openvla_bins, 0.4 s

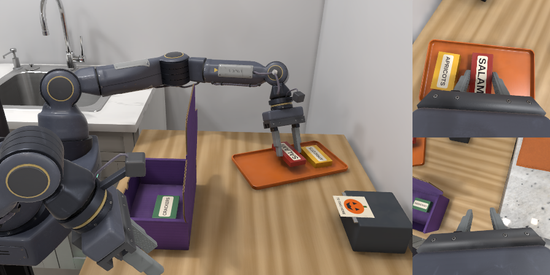R -82 174 543, 52 65 55, 30 46 -83, 40. L 238 38 1071, 16 99 1, -95 15 -29, 50. Base. Camera 596, 0 -88 -48

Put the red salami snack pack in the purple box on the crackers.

128 128 128 128 128 128 93 81 83 133 129 99 111 111 128 128 128
